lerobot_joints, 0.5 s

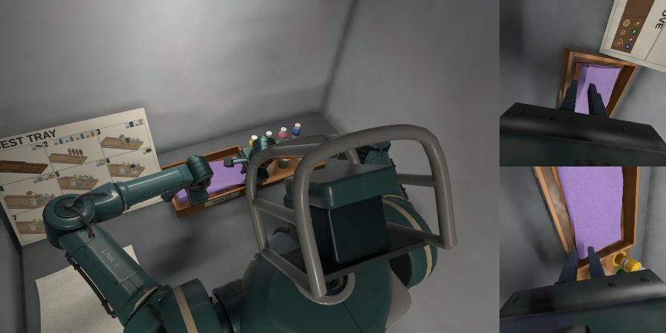R joints 81 37 -86 110 61 -84 -16, 495 -119 78, 39 0 -92, 92 0 39, 20. L joints 96 27 -104 106 -111 74 -6, 495 69 79, 39 1 -92, 92 0 39, 20. Torso joints 334. Base. Camera -104 243 903, 57 -35 -74, -45 -89 8
{"right_j1.pos": 80.8, "right_j2.pos": 37.1, "right_j3.pos": -86.4, "right_j4.pos": 110.1, "right_j5.pos": 60.7, "right_j6.pos": -83.9, "right_j7.pos": -16.1, "right_grip.pos": 18, "left_j1.pos": 96.0, "left_j2.pos": 26.8, "left_j3.pos": -104.0, "left_j4.pos": 105.9, "left_j5.pos": -111.5, "left_j6.pos": 74.3, "left_j7.pos": -6.2, "left_grip.pos": 18, "t1.pos": 333.8, "forward.pos": 0.0, "left.pos": 0.0, "turn_left.pos": 0.0}

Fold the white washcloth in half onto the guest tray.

{"right_j1.pos": 82.4, "right_j2.pos": 38.1, "right_j3.pos": -84.8, "right_j4.pos": 113.9, "right_j5.pos": 63.3, "right_j6.pos": -87.0, "right_j7.pos": -14.4, "right_grip.pos": 18, "left_j1.pos": 98.0, "left_j2.pos": 27.7, "left_j3.pos": -102.4, "left_j4.pos": 109.3, "left_j5.pos": -108.5, "left_j6.pos": 77.0, "left_j7.pos": -5.1, "left_grip.pos": 18, "t1.pos": 333.8, "forward.pos": -0.2, "left.pos": 0.0, "turn_left.pos": 0.0}
